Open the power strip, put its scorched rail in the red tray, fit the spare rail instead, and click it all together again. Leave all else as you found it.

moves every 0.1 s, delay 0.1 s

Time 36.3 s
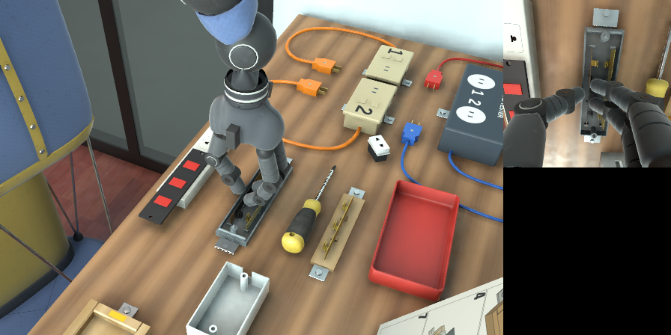C544 R496662396500600500590500456006t500485676i515514678m485514678e436501340

hold
Rt500505500i500496500m500495500
hold
R500499502t500505500i500496500m500495500
Rt500504500i500495500m500499500
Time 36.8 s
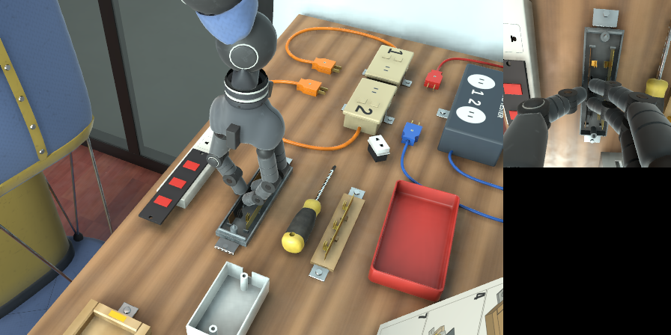C544 R497662396500600500590500456000t500489677i515511678m485511679e436500340

Rt500505498i500497499m500496498
Rt500510495i500493496m500492496
Rt500514493i500490495m500488495
Ri500490495
Ri500489496
Rm500488495
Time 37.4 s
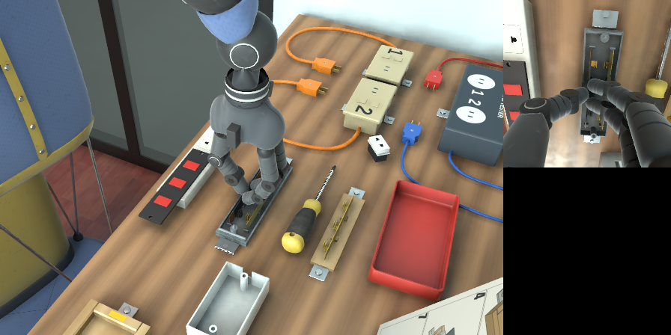C544 R497662396500600500590500456000t500491676i515510678m485510678e437500340

hold
hold
R499496501
R499491501
R499487501
R500484501500501500500
